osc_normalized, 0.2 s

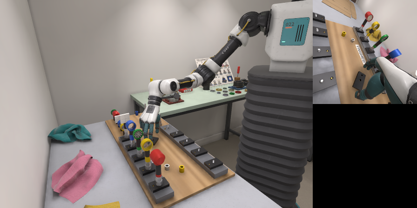R 504 -458 49, 0 0 -100, 98 20 0, 76, tips 15 1 125, 23 92 126, 6 92 125, -10 40 66, -21 39 60. Base. Camera 1088 -24 459, -77 -54 -34, -56 83 -4

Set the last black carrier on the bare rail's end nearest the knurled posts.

[-0.001, -0.001, -0.009, 0.000, 0.008, 0.021, -0.58, 0.000, 0.000, 0.000, 0.000, 0.000, 0.000, 0.000, 0.000, 0.000, 0.000, 0.000, 0.000, 0.000, 0.000, 0.000, 0.000, 0.000, 0.000]
